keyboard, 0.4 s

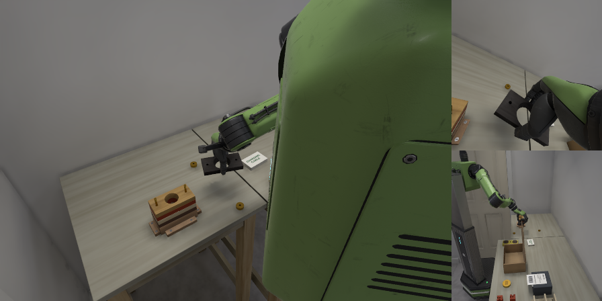R -27 550 639, -2 100 8, -24 -9 97, 54, tips 15 9 125, 21 78 126, 4 79 125, -12 79 122. Base. Camera 686, -1 62 78, 100 2 0

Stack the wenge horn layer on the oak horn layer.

> d8 f5 s9 k2 x15 thumb -1 0 -1
